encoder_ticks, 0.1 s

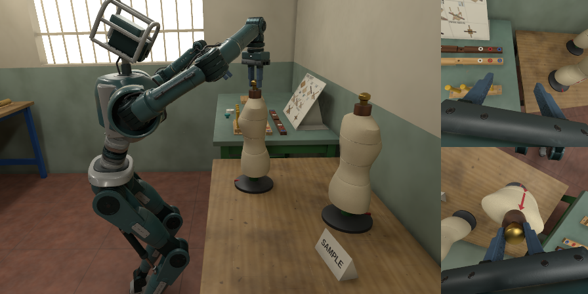R joints 123 23 -95 66 -66 109 -156, 509 -145 440, 1 0 -100, -37 93 -1, 33. L joints 84 66 -49 105 -89 80 9, 516 288 409, 61 -36 -71, -50 -87 1, 76. Torso joints 350. Base. Camera 92 -1274 651, 22 90 -37, 97 -24 -2
3444,2312,968,2800,1298,3286,273,33,2999,2800,1495,3243,1030,2962,2148,76,350,0,0,2048

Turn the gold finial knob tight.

3461,2305,938,2797,1321,3273,416,0,3000,2801,1495,3242,1031,2962,2147,76,349,0,0,2048
